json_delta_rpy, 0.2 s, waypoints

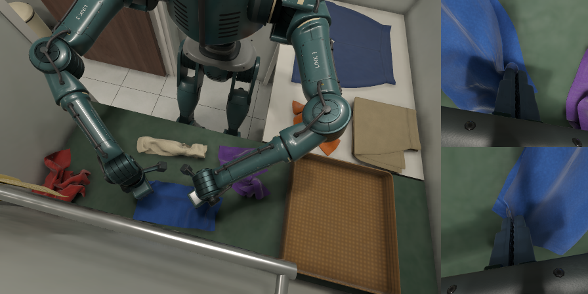R 547 -93 828, 4 1 -100, 65 76 3, 2. L 519 115 826, 1 -2 -100, -77 64 -2, 2. Base. Camera 603 151 1530, -35 -5 -93, -26 96 5

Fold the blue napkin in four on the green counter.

{"right": {"position": {"x": 7.9, "y": 0.3, "z": 18.6}, "rotation": {"roll": 1.1, "pitch": -1.6, "yaw": -3.5}, "grip": 0.05}, "left": {"position": {"x": 10.6, "y": 3.9, "z": 18.0}, "rotation": {"roll": -1.0, "pitch": -1.0, "yaw": 4.5}, "grip": 0.00}}
